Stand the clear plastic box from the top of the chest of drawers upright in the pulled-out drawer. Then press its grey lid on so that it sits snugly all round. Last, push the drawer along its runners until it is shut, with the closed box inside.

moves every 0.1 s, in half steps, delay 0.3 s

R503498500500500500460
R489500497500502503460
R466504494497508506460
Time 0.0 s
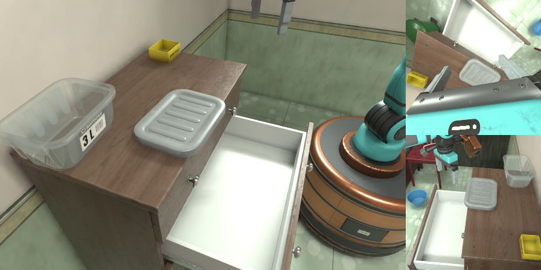C541 R543559426500600500539500408110

R435512491496514510476
R407516488497518514500
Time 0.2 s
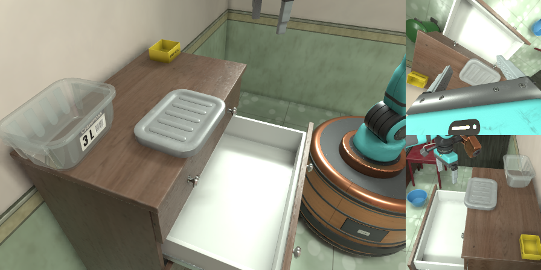C541 R543559426500600500539500408091

R388520486496522518500
R379520485494524520500
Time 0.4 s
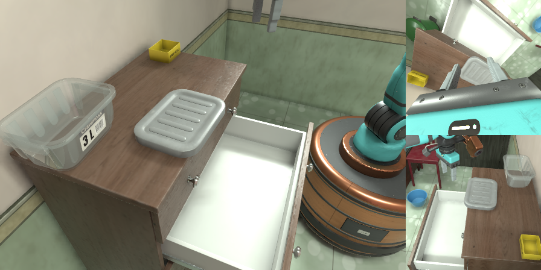C541 R539560425498600499536500407056

R376522485494524520500
R373520485494524520500
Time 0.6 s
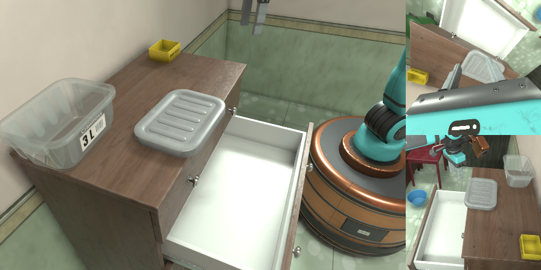C541 R529562424493600498530501405056

R371522483494526523500
R373520485494526523500
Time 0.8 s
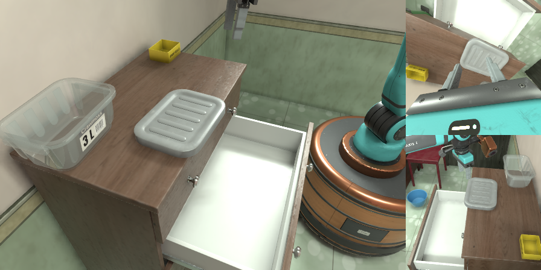C541 R521564423489599497524500403056

R374520483494526523500
R374520483496524521500
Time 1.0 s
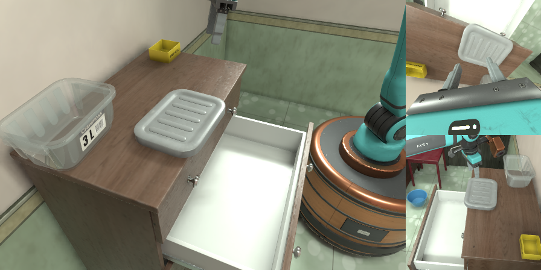C541 R506566421481598497515499401056

R374520483496524521500
R373520485494524523500
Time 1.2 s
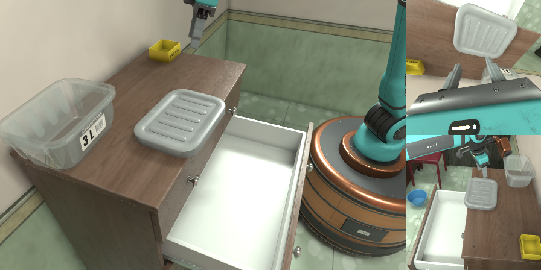C541 R494568419474596497506498400056

R373520485493526521500
R374518486493526521500
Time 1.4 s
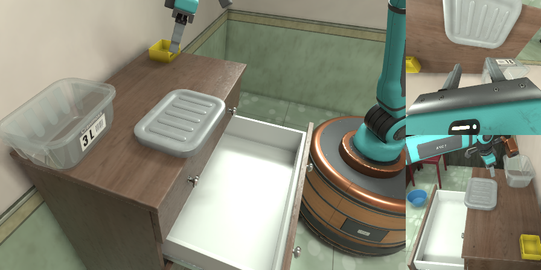C541 R482571418468595498499497400056

R376518485494524520500
R381518485496524521500
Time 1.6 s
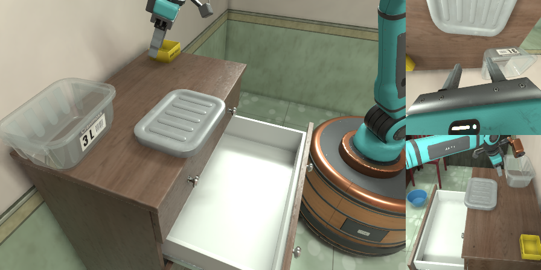C541 R470573416461592498491494401056

R397516486496520518500
R418512491496518516500
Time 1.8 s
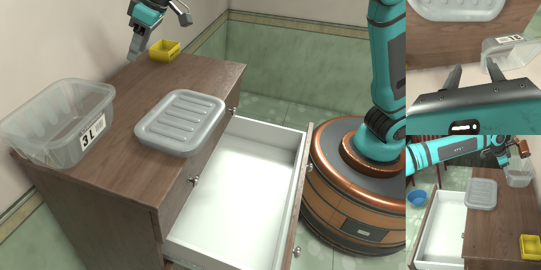C541 R457575415456590500483491402056

R448504495497510511500
R477500497
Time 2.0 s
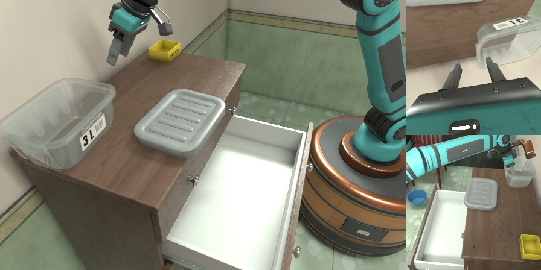C541 R446577413451587502476489404056

R496496499500502503500
hold
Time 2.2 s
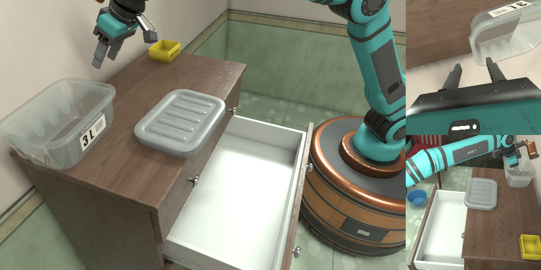C541 R439578412447585504472486405056

hold
hold
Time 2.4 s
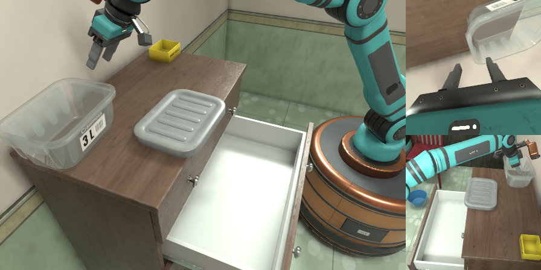C541 R437579412446584504471486405056

hold
hold
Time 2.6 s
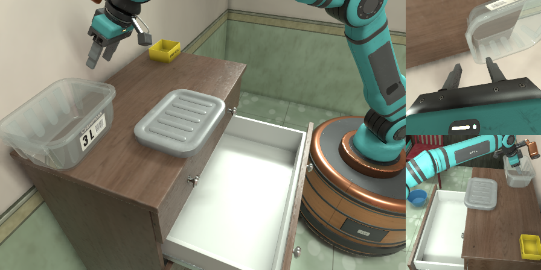C541 R437578412446584504470486406056

R504494499
hold
R504494499
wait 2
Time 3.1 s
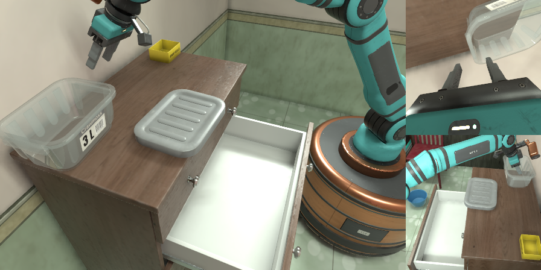C541 R437578412446584504470486406056

R493516501
R480536503
R465562504500498500500
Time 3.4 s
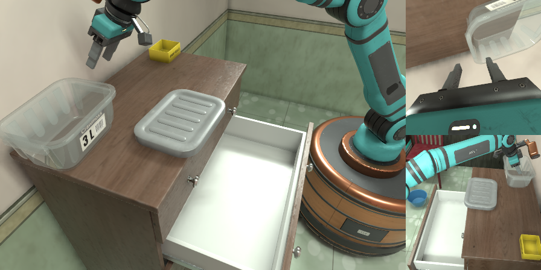C541 R437578412446584504470486406056

R458570502
R460566502
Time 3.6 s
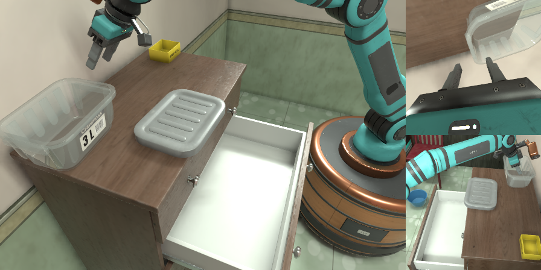C541 R436580412446584504470485406056

R469552503
R479538501
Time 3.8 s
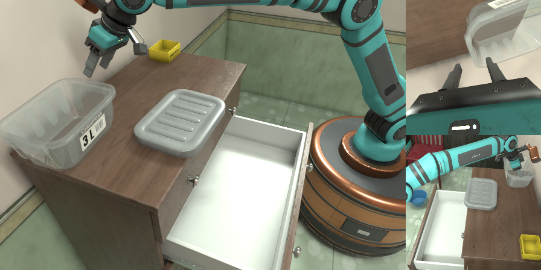C541 R432586413446584504471486405056

R486526500
R492514500
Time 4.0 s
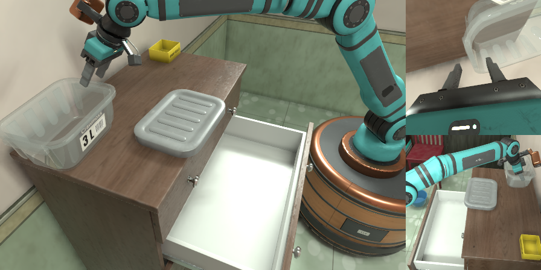C541 R428593413446584504471486405056

hold
hold
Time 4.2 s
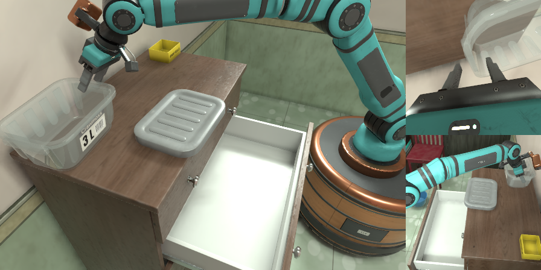C541 R426596413446584504471485405056

hold
hold
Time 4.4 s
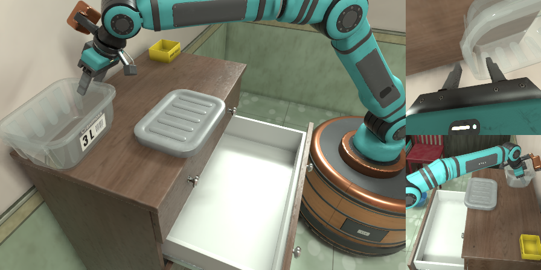C541 R425598413446584504471486405056

R504496499500500500460
R504496499500500500460
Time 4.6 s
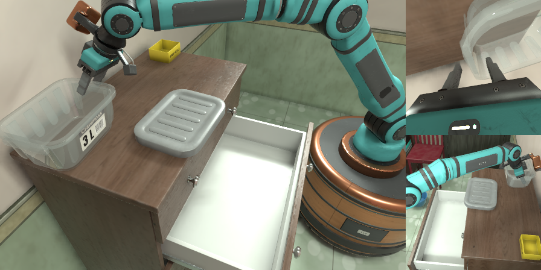C541 R425598413446584504471485405056

R503496500500500500462
R501498499
hold
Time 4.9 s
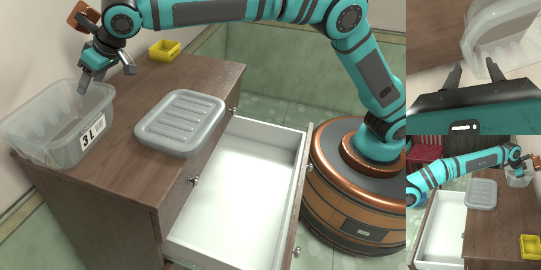C541 R425598413446584504471485405051

hold
hold
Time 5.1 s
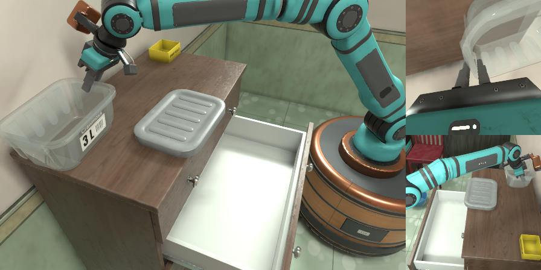C541 R426598413446584504471485405018

hold
R511478500
R521456502
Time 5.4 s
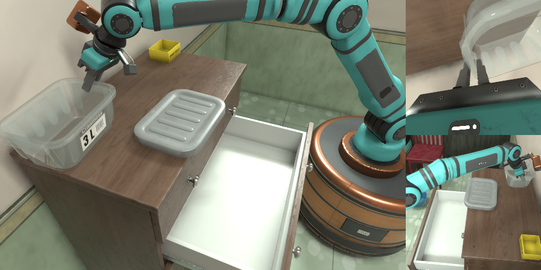C541 R425598413446584504471486405016

R548430503
R572422505
R599438507497502503500
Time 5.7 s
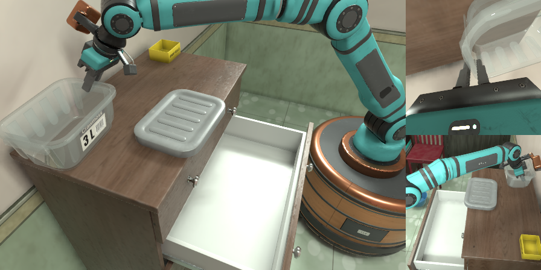C541 R426597413446584504471486405016

R614460508
R623482508497504500500
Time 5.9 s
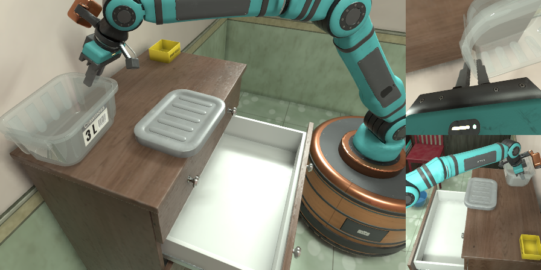C541 R429592414446584504471487405016

R629492508
R629496508
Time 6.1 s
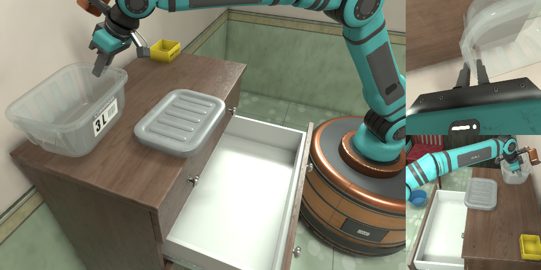C541 R437586414446584505471486405016

R629496508499502501500
R627494510
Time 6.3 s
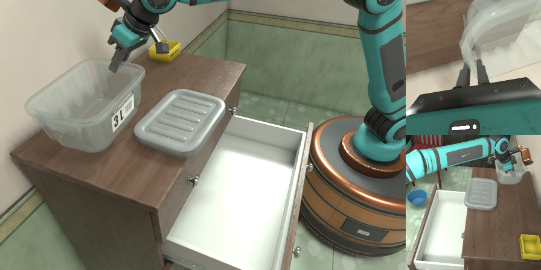C541 R446584415445584505470486405016

R627496507497504500500
R627496510
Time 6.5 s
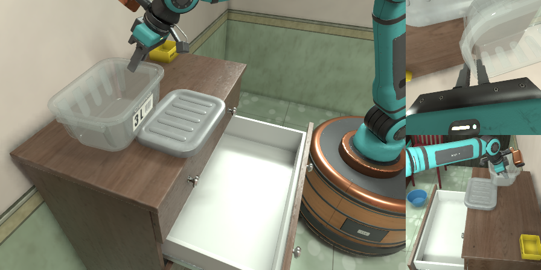C541 R460584416446584505469486406016

R626496508
R627496510499502499500
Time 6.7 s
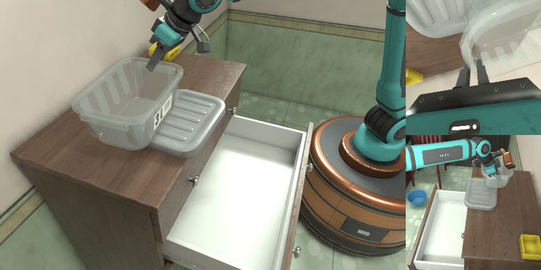C541 R469584417445583506469486406016

R627494507
R627496507497504500500
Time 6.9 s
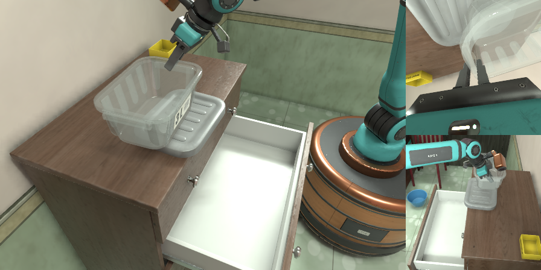C541 R484584418445584506467486407016

R627496510497504500500
R627496510
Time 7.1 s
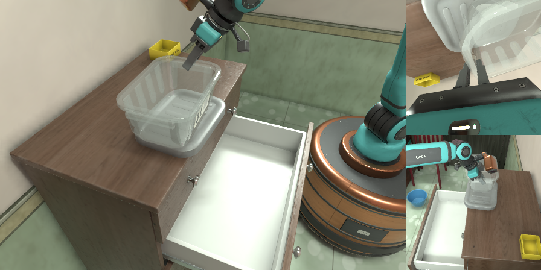C541 R495584419446584507467486407016

R626498508497502500500
R624506510
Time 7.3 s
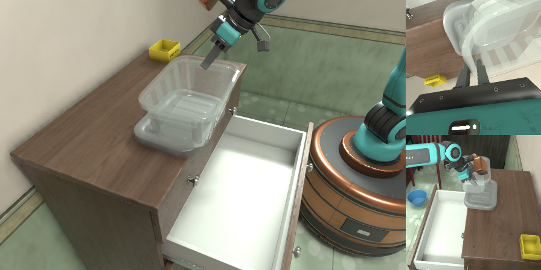C541 R507584420446584507466486407016

R622522510497504500500
R607548510
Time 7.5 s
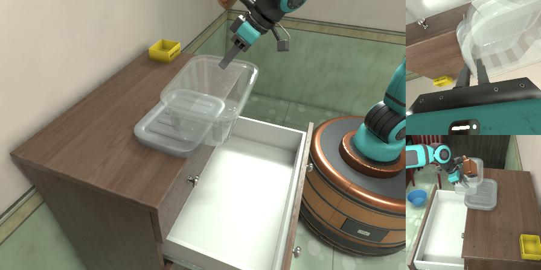C541 R519584421446584508465487407016

R588574509
R561598511
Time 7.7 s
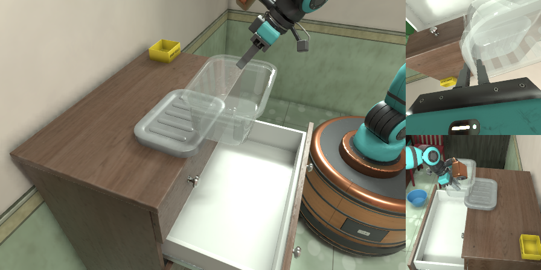C541 R531585422446584508464486408016

R538612510
R521620510
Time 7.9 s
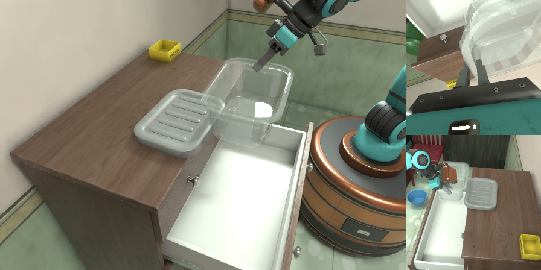C541 R541588423446584509463486408016

R514622509
R511620509
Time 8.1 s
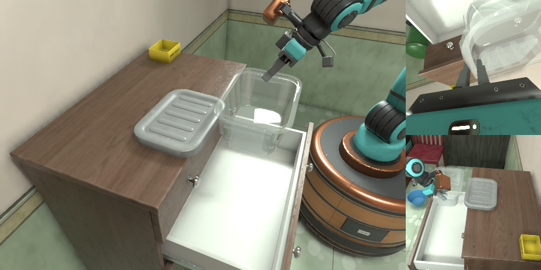C541 R548597424446584509463486408016

R513620507499502501500
R513620507
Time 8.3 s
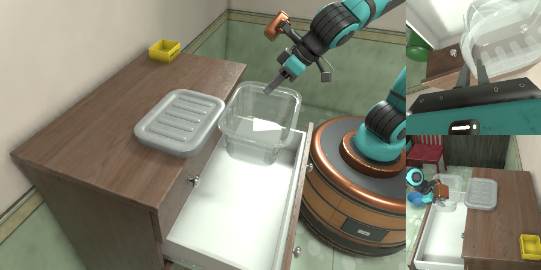C541 R550609425446584509463486408016

R513620507
R511620509
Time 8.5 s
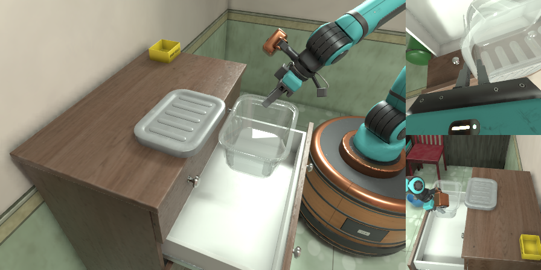C541 R550618425446584509463486408016

R511620509
R508620509
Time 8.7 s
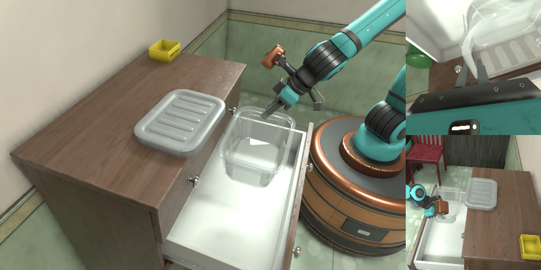C541 R551633426446584510462486408016

R506614509
R494602511
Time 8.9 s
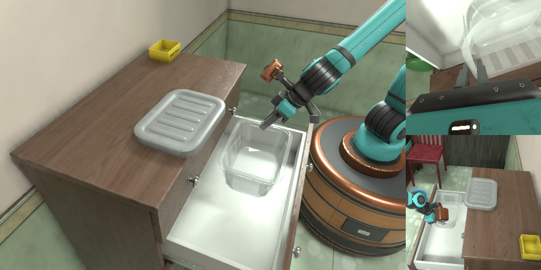C541 R552644427446584510462486408016

R484586513
R479564513
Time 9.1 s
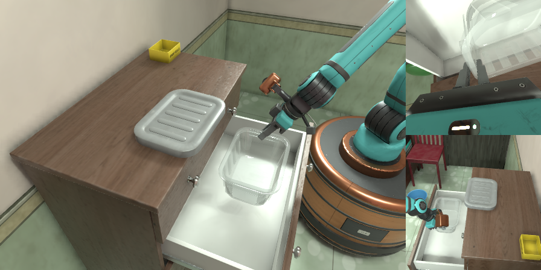C541 R553656428446584510462486408016

R482544510
R489520506
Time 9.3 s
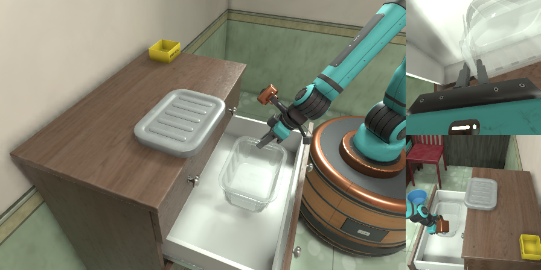C541 R553666429446584510462486408016

hold
R500496500
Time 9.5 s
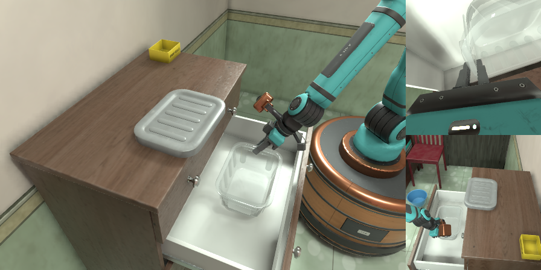C541 R550674430446584510462486408016

hold
hold
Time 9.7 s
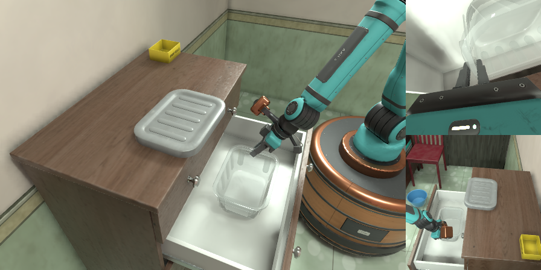C541 R549676431446584510462486408016

hold
hold
R500494500496500501500
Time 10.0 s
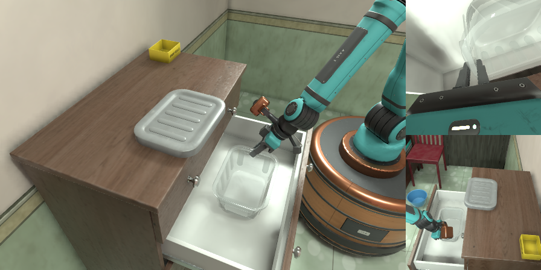C541 R549677431446584510462486408016

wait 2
R500496500
hold
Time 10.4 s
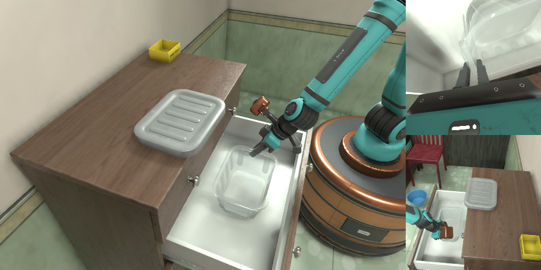C541 R549677431446584509462486408016

hold
R500496500
R500502500
R500506500
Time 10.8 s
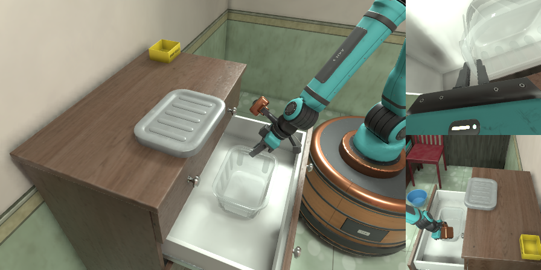C541 R549677431446584509462486409016

R503508500
R503508500
R503508500
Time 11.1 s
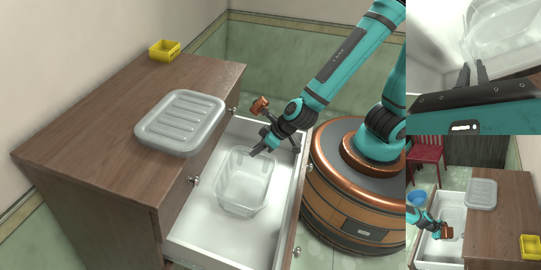C541 R548677431446584509462486409016

R500508500
R500496500
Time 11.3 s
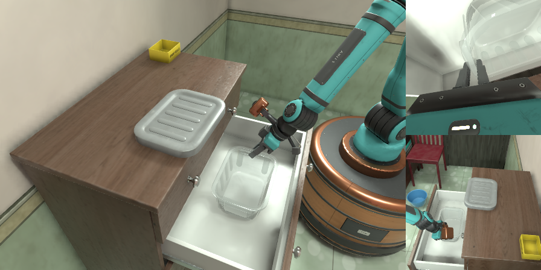C541 R548678431446584509462486409016

hold
hold
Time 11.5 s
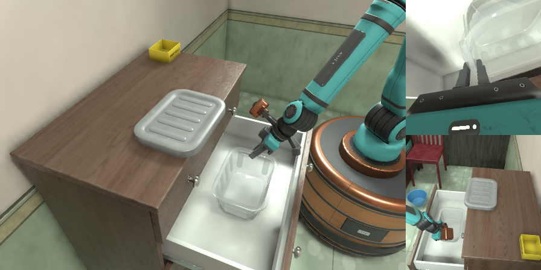C541 R549679431446584509462485409016

hold
hold
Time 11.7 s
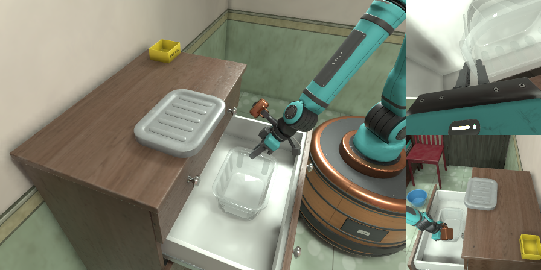C541 R549679431446584509462485409016

hold
R501498499500500500534
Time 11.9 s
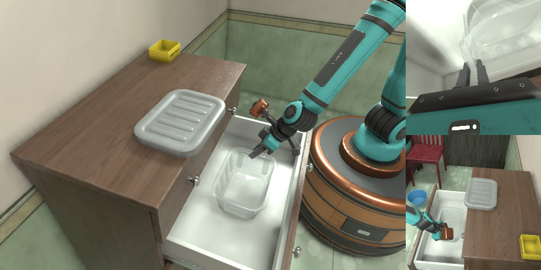C541 R549679431446584509462486409016

hold
hold
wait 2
